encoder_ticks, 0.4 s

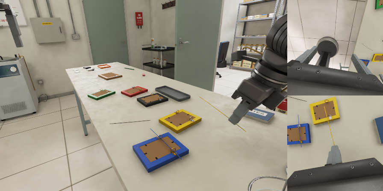R joints 94 127 -109 115 -58 1 -118, 183 -630 81, 36 9 -93, 23 -97 0, 0. L joints 136 -17 -124 91 -39 43 -155, 448 -90 295, 0 0 -100, 0 -100 0, 110. Torso joints 794. Camera -53 -299 293, 87 -32 -37, -36 -93 -6
3123,3497,808,3351,1393,2065,708,0,3595,1855,640,3084,1606,2534,280,110,794

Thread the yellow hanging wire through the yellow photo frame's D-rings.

3089,3407,785,3348,1355,1993,787,0,3595,1855,640,3083,1606,2534,279,110,794
